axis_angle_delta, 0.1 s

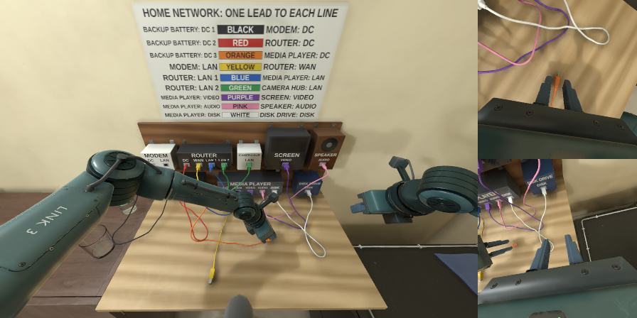R 423 -343 218, 50 0 -86, 0 -100 0, 30. L 458 -111 47, 15 -47 -87, -94 -33 2, 23. Base. Head 0 34. Camera 118 0 593, 83 0 -56, 0 -100 0

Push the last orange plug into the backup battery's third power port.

right position: 0.0 0.0 -0.1
left position: 0.0 0.0 -0.2; rotation: -0.62 -0.43 0.65 0.1
